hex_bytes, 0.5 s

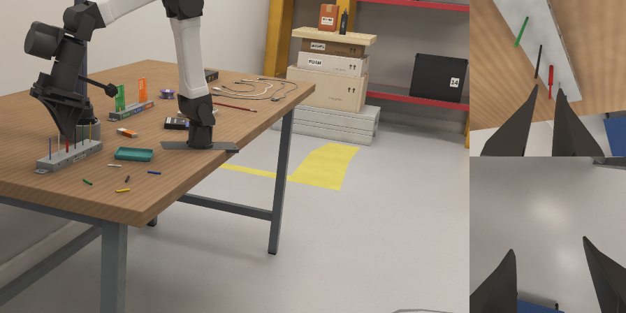R -541 342 1033, 2 100 -1, 95 -2 32, 75. L -344 390 1314, -23 95 -19, 61 0 -79, 22. Camera 459, 3 30 95, 100 -8 0

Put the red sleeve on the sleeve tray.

80080080080080080000089381A8EF80E8467F2C28
